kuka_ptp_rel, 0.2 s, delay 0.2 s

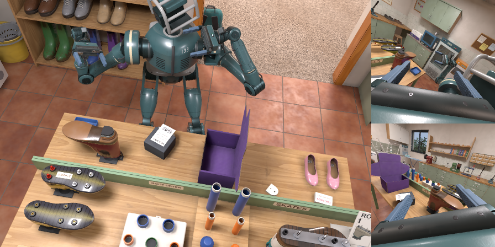R joints 11 52 73 135 -76 90 -17, 288 -374 360, 91 41 -7, 40 -82 42, 110. L joints 81 36 -9 133 -78 70 48, 255 67 461, 24 -97 -7, -92 -25 30, 110. Torso joints 253. Base. Camera 1412 -50 1456, -58 7 -81, 4 100 5

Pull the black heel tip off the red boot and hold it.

R: PTP_REL {A1 -0.04, A2 -0.04, A3 -0.13, A4 -0.04, A5 -0.10, A6 -0.06, A7 -0.08}
L: PTP_REL {A1 -0.07, A2 -0.04, A3 -0.08, A4 -0.07, A5 -0.06, A6 -0.01, A7 -0.10}
SET_base({forward -3.0, left -31.8, turn_left -0.20})
